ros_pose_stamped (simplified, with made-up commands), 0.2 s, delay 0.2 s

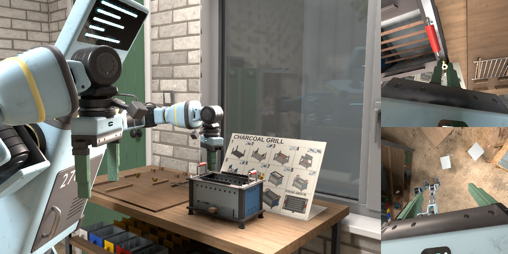R 330 -340 305, 1 0 -100, 0 -100 0, 110. L 406 497 157, 0 -1 -100, -58 81 -1, 12. Base. Camera 631 -975 482, -20 97 -11, 98 21 0
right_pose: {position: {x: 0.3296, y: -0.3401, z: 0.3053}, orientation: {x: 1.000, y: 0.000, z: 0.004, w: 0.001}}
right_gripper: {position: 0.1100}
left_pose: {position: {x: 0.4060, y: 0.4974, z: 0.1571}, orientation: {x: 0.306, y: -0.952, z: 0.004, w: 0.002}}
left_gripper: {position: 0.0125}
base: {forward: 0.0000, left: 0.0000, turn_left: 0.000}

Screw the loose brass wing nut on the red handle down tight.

right_pose: {position: {x: 0.3297, y: -0.3404, z: 0.3051}, orientation: {x: 1.000, y: 0.000, z: 0.004, w: 0.001}}
left_pose: {position: {x: 0.4071, y: 0.4967, z: 0.1570}, orientation: {x: -0.112, y: -0.994, z: 0.002, w: 0.003}}
left_gripper: {position: 0.0000}
